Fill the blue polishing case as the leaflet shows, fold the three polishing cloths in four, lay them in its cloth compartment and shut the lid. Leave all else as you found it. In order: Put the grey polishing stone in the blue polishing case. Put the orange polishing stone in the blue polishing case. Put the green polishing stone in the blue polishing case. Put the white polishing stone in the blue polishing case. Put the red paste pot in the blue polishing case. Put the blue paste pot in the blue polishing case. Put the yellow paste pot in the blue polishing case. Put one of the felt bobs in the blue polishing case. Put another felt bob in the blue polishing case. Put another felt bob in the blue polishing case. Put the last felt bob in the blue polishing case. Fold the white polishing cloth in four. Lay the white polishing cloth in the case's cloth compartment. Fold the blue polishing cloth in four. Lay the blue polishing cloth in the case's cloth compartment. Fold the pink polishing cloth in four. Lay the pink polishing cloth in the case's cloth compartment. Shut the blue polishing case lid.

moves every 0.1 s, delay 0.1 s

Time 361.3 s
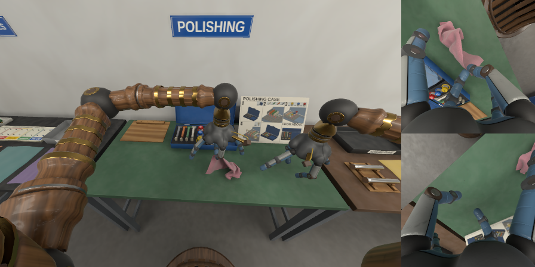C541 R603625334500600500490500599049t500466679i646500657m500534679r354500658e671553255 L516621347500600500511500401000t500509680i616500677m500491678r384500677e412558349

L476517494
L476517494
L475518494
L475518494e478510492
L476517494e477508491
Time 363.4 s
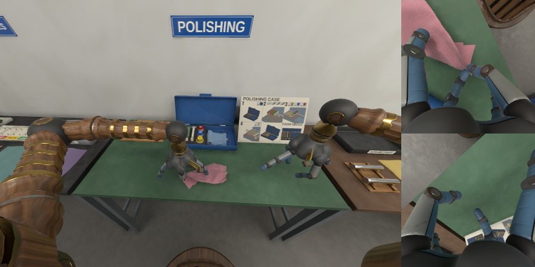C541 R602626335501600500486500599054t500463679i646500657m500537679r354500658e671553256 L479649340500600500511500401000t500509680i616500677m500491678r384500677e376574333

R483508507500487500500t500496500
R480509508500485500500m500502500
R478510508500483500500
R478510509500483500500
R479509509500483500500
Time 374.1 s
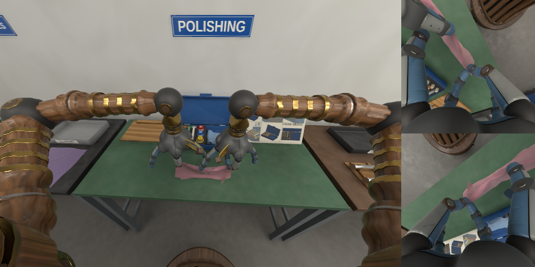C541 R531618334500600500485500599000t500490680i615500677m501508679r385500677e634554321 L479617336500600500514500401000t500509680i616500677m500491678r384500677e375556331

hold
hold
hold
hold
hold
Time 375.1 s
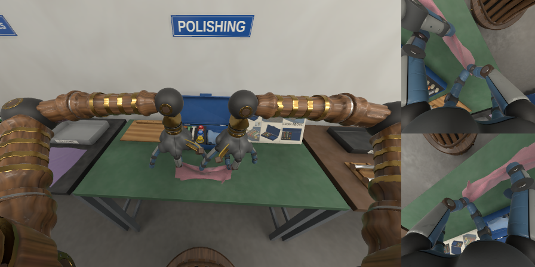C541 R531618334500600500485500599000t500490680i615500677m501508679r385500677e634554321 L479618336500600500514500401000t500509680i616500677m500491678r384500677e375556331

R501501495500501500500 L499501495
R502504491 L497505491
R502509490 L497510491e497504498
R501514492 L497514492499499500500e496506498
R501517495 L498517495
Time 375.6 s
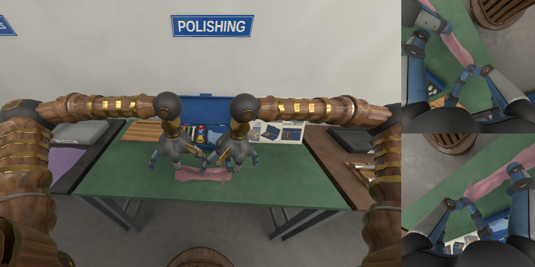C541 R532621331500600500486500599000t500490680i615500677m501508679r385500677e635556321 L478621333500600500514500401000t500509680i616500677m500491678r384500677e374558331

R501519498 L499519498500500500500
R500519499e501512501 L500519499
R500518500e500509501 L500519500
R500517503e500510501 L500517503
R500516507e500512501 L500516506
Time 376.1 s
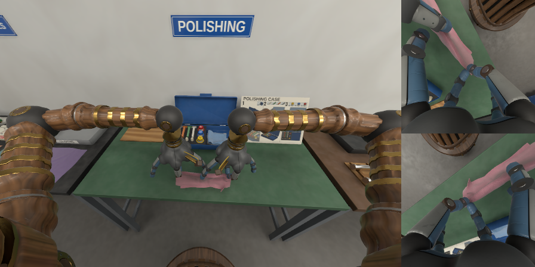C541 R532632331500600500486500599000t500490680i615500677m501508679r385500677e635562321 L477632333500600499515499401000t500509680i616500677m500491678r384500677e374564331

R500513509e500510501 L500513509
R501510510e499507501 L500511510
R501506508 L500507508
R500504505 L501504505
R500502502 L501502502
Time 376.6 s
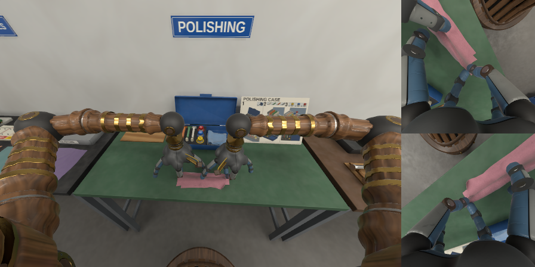C541 R532639336500600499486501599000t500490680i615500677m501508679r385500677e635566322 L478639338500600499515499401000t500509680i616500677m500491678r384500677e374568331

R500500500 L500500500
hold
hold
R500501503500499500500 L500501501
R500503507500498500500 L500503504500498500500
R500504510500498501500 L500505506500497500500
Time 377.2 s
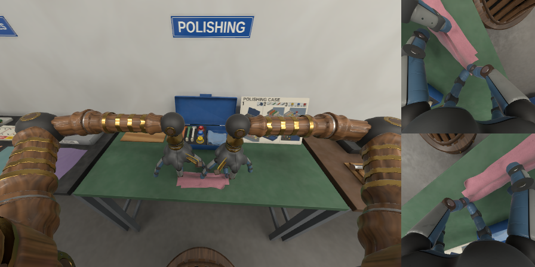C541 R532640338500600500485500599000t500490680i615500677m501508679r385500677e635567322 L478640339500600500515500401000t500509680i616500677m500491678r384500677e374569331

R500505512500497501500 L500506507501497500500
R501505514501497500500 L501506508501497500500
R500506513501497500500 L501506508501497500500
R500506513500497500500 L500507507500497500500
R500507513500497500500 L500508507500497500500
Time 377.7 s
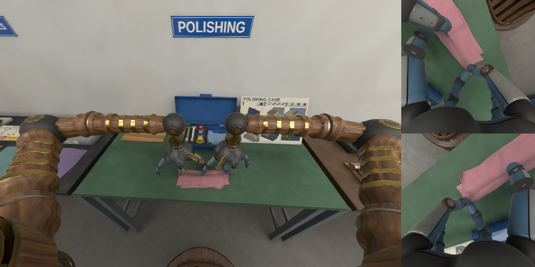C541 R532643345499600500479500598000t500490680i615500677m501508679r385500677e634570323 L478644344500600500521500402000t500509680i616500677m500491678r384500677e375572332

R500508513501497500500e496501503 L500508507501497500500
R500508513501497500500e496501503 L500508507501497500500
R501507513501497500500 L500507506500497500500
R500508512500496500500 L500507506500497500500
R500509511500496500500 L501509506500497500500
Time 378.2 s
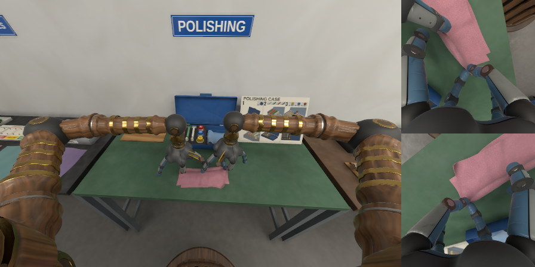C541 R532647353499600500473500596000t500490680i615500677m501508679r385500677e632571324 L478648348500600500527500404000t500509680i616500677m500491678r384500677e375574332

R500509511501497500500 L501509506501497500500e504504502
R499509510501497500500 L500508505501497500500e502503501
R499508508 L500507503500497500500e502504501
R500506506501498500500 L500506502500498500500
R500504504 L500503502
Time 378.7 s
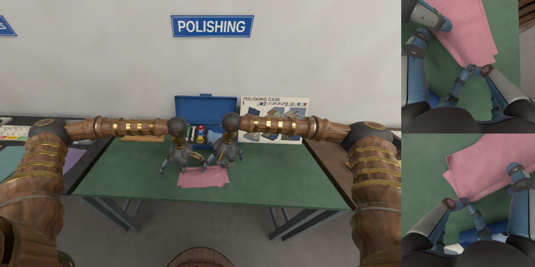C541 R532653359499600500467500594000t500490680i615500677m501508679r385500677e630574325 L478653351500600500533500405000t500509680i616500677m500491678r384500677e376576332

L500501500
R500500500
hold
L500499499500499500500
hold
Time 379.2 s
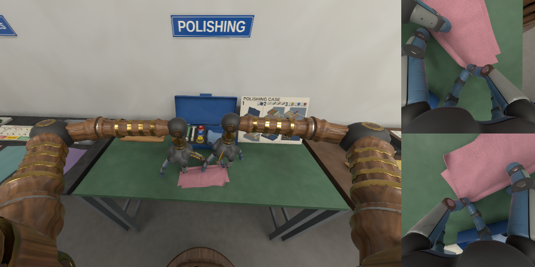C541 R532654360499600500467500594000t500490680i615500677m501508679r385500677e630574325 L478653352500600500533500406000t500509680i616500677m500491678r384500677e376577332

hold
R500499500i501500500m499471479 L500499501t500477485m500529480
R500498502t500517489i508500496m499477485r492500497 L499499502t500483489i508500496m500522486r492500496
R499498503t500504495i519500489m499495494r483500491 L499498503t500497495i517500491m500505495r483500491
R499498504t500500498i522500486m500501499r478500487 L499498504t500501498i521500487m500499500r479500487
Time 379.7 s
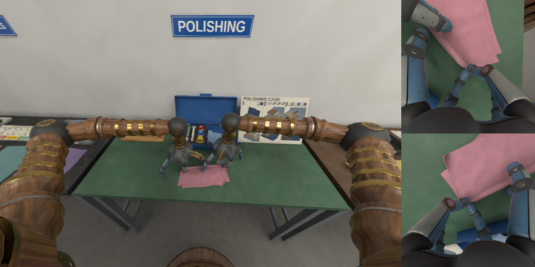C541 R532653361499600500467500594000t500490680i624500673m500508678r377500673e630574326 L478653353500600500533500406000t500510680i624500673m500492678r376500673e376576332

R499498505t500494499i519500487m500508500r481500487 L499498505t500507499i518500488m500491501r482500488
R499498505t500496500i513500491m499506501r486500490 L499498506t500504500i514500489m500493502r486500489
R499498506t500491500i508500494m499510501r491500493 L499497506t500508500i509500492m500489501r491500492
R499496507500499500500t500497500m500504501 L499496507t500503500m500496500
R499493507t500493500m500507500 L499494507t500507500m500493500
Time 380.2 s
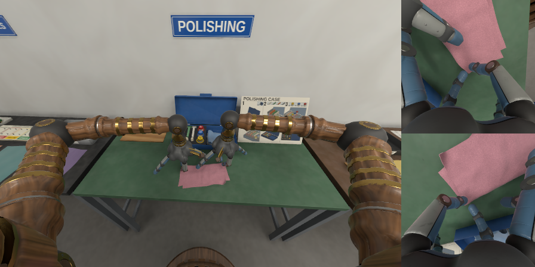C541 R531652364499600500467500594015t500482678i645500658m500517678r355500658e628574327 L477652356500600500533500406016t500518678i644500659m500482679r356500659e376576332

R499490506500500500500t500497500m500503500 L500491506t500503500m500497500
R499487504t500492500m500508500 L500486504t500507500i501500500m500492500
R499484502t500497500m500504500e498490502 L500483502t500503500m500497500e500490501
R500482498t500493500m500508500 L500482498t500507500m500493500e500487501
R501483493t500493500m500508500 L500483493t500507500m500493500
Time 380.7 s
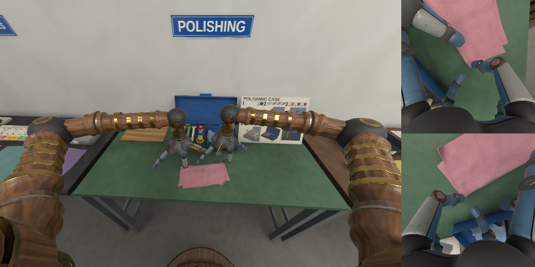C541 R531646367499600500466500594030t500475678i646500658m500524678r354500658e628569327 L477646359500600500533500406030t500525678i647500657m500475678r354500657e377571333

R500490488502500501500 L501490489502500501500
R499497485505500502500 L501498487505500502500
R497502479507500502500e510501492 L501502482507500502500e502499502
R496502473509500503500e512501491 L501502479509500503500e502495503
R496502471510500503500e513504490 L501502477510501503500e507493504
